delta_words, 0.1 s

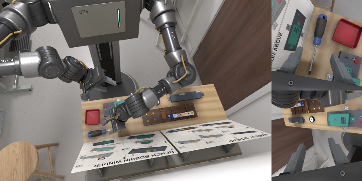R -85 708 363, 61 79 10, -75 61 -25, 50. L -86 896 231, -41 91 -10, -25 0 97, 60. Base. Camera 1002, 5 90 44, 100 -5 0

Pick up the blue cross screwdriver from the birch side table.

R right 5 down 5 tipaway 4 cw 4 tipleft 2 L left 13 down 27 near 4 tipaway 0 B500500500
